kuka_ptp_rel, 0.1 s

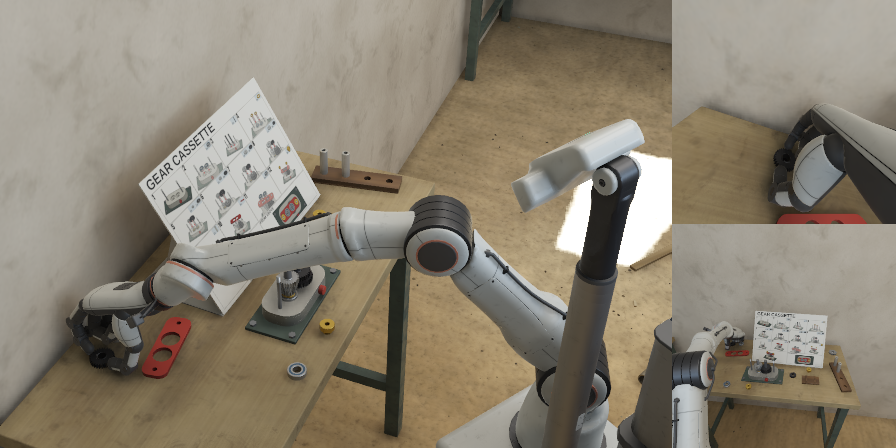R joints -48 36 75 -22 26 35, 600 623 2, 1 30 -95, 91 39 13, 21, tips 24 37 154, 24 96 156, 9 62 99, -14 58 88, -31 57 80. Torso joints 325. Base. Camera -624 947 1246, 65 -44 -62, -57 -82 -1

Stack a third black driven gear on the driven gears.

PTP_REL {A1 0.01, A2 -0.24, A3 0.05, A4 0.09, A5 0.20, A6 -0.21}
GRIP(5.3)
SET_thumb({thumb_x 0.0, thumb_y 1.2, thumb_z -0.9})
SET_index({index_x 0.5, index_y -1.0, index_z -0.7})
SET_middle({middle_x 0.0, middle_y 0.1, middle_z -1.9})
SET_ring({ring_x 0.3, ring_y -0.3, ring_z -1.7})
SET_little({little_x 0.5, little_y 0.0, little_z -1.6})
